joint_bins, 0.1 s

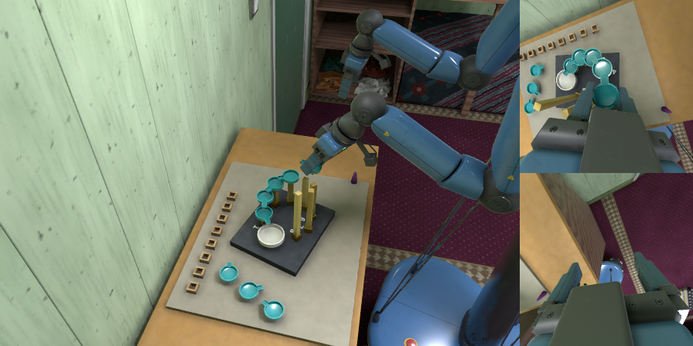R joints -2 10 103 0 -103 2, 523 -201 153, 17 0 -98, 0 -100 0, 94. L joints -1 -10 127 -5 -87 -16, 465 231 186, 50 8 -86, -22 -95 -22, 43. Torso joints 830. Camera 175 1003 935, 36 -63 -69, -88 -47 -3

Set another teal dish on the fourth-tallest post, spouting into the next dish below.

128 128 128 128 128 128 255 128 128 128 128 128 128 90 128
